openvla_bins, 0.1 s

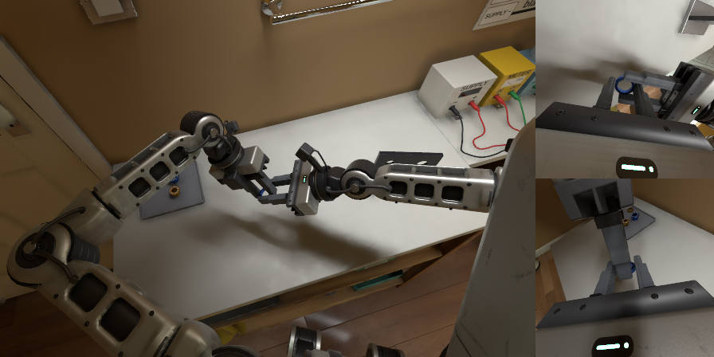R -2 29 655, -82 13 55, 21 -83 52, 32. L -8 29 656, 52 56 65, 83 -13 -55, 32. Base. Camera 690, -4 -54 -84

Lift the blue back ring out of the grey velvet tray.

128 128 128 128 128 128 0 128 128 128 128 128 128 105 128 128 128
